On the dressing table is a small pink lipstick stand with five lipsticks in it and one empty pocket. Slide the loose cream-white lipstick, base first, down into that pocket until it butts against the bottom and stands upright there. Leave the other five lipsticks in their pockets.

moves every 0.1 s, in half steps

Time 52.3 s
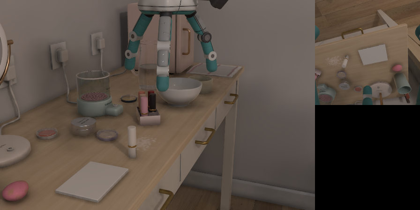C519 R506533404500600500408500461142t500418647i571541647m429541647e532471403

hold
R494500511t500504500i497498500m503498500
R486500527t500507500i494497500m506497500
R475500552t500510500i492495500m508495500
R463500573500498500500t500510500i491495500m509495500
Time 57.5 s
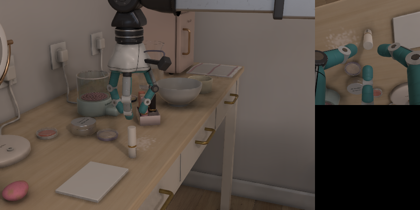C519 R487567451500600500409500458035t500474647i522513646m478513646e512505444

R500536500e499534502
R500548500e499546502
R500550500e499550502
R502540501e499540502
hold
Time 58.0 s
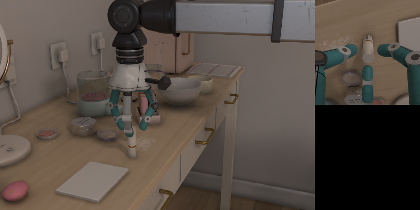C519 R487577451500600500409500458035t500474647i522513646m478513646e512515444

R500504500
hold
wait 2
Rt500503500i498498500m502498500
Rt500505500i496497500m504497500
Rt500505500
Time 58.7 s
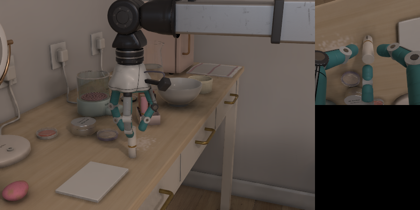C519 R487577451500600500409500458031t500477647i520512646m479512646e512516444

Rt500505500i496498500m504498500
Rt500505500i496498500m504498500
Rt500505500i496498500m504498500
Rt500505500i496498500m504498500
Rt500505500i496498500m504498500
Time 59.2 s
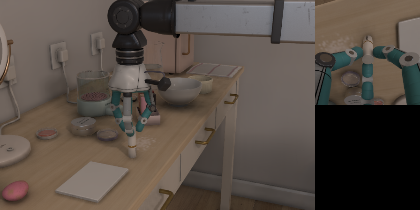C519 R487577451500600500409500458018t500484647i515509647m485509647e512516444

Rt500501500i500499500m504497500
Rt500504498i495496497m505497497
Rt500509495i488493493m510494493
Rt500510495m510494493
hold
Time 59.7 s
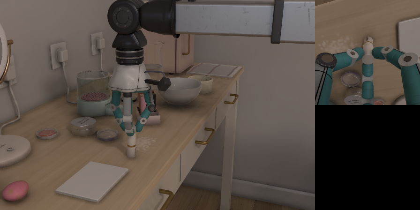C519 R487577451500600500409500458014t500486646i514508646m487508645e512516444

Rm509494495
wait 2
R502496501
R502484501e499484502
R500468500e499468502
R500454500e497458501
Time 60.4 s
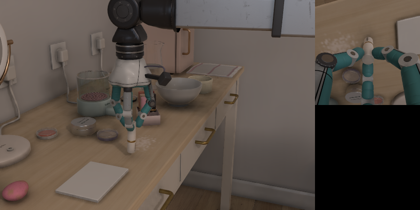C519 R487573451500600500409500458014t500486646i513509646m487508645e512513444

R500454500e499454502
R500464500e500466500
Ri490492495
hold
hold
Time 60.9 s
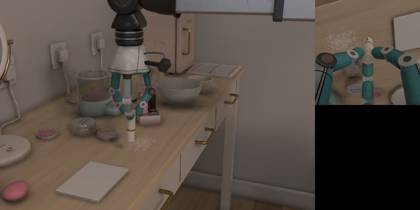C519 R487568451500600500409500458014t500486646i514508646m487508645e512506444

hold
R503500504
R508500520
R515500540i489493494m508493496
R524500565
R531500582
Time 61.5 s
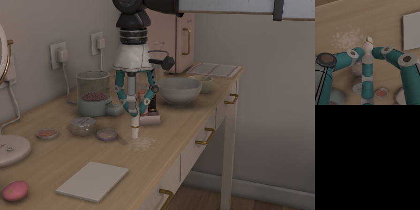C519 R490568458500600500409500458014t500486646i513508646m487508646e514506450

R533500592
R531500591502500501500
R528500585
R526500579
R523500571501500503500
